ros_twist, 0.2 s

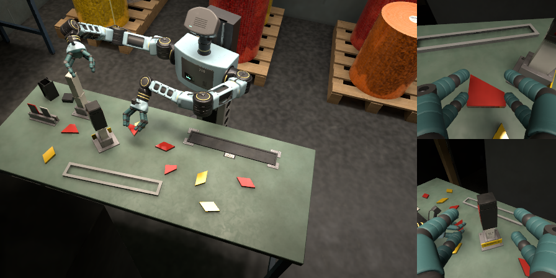R 529 -352 341, 55 75 -37, 79 -61 -7, 72, tips 19 -44 131, 19 44 131, -19 44 131, -19 -44 131. L 527 -110 109, 81 11 -58, 14 -99 0, 44, tips 19 31 131, 19 -30 131, -19 -33 132, -19 33 132. Base. Camera 1169 650 1297, -53 -28 -80, -52 85 5

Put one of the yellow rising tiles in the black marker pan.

right_twist: {linear: {x: 0.065, y: -0.130, z: 0.037}, angular: {x: -0.20, y: -0.01, z: -0.47}}
right_gripper: {position: 0.072}
right_thumb: {thumb_x: 0.000, thumb_y: 0.000, thumb_z: 0.000}
right_index: {index_x: 0.000, index_y: 0.000, index_z: 0.000}
right_middle: {middle_x: 0.000, middle_y: 0.000, middle_z: 0.000}
right_ring: {ring_x: 0.000, ring_y: 0.000, ring_z: 0.000}
left_twist: {linear: {x: -0.036, y: -0.041, z: 0.106}, angular: {x: -0.03, y: -0.02, z: -0.70}}
left_gripper: {position: 0.045}
left_thumb: {thumb_x: 0.000, thumb_y: 0.000, thumb_z: 0.000}
left_index: {index_x: 0.000, index_y: 0.000, index_z: 0.000}
left_middle: {middle_x: 0.000, middle_y: 0.005, middle_z: -0.002}
left_ring: {ring_x: 0.000, ring_y: -0.005, ring_z: -0.002}
cmd_vel: {linear: {x: 0.000, y: 0.000}, angular: {z: 0.00}}
